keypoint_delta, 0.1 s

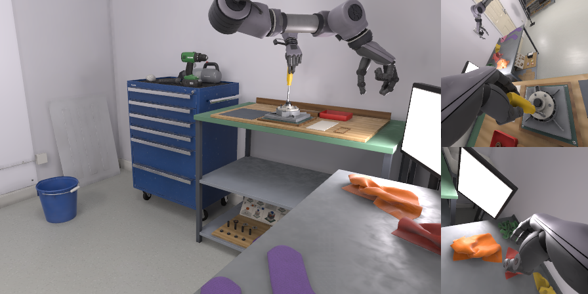R 442 123 1007, 0 100 0, 100 0 -3, 41, tips 15 19 124, 23 75 126, 5 75 125, -11 40 66, -27 38 59. L 369 136 1868, 6 100 1, 0 -1 100, 20, tips 15 -28 124, 22 -64 125, 5 -62 125, -12 -43 56, -28 -40 50. Base. Camera 1243, 0 29 96, 100 -1 0

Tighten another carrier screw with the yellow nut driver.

R499501500495499501504499500t500500500i500500500m500501500r500500500l500500500 L501500495484501490509500526t505463484i498523490m500512495r500500500l500500500 B500500500
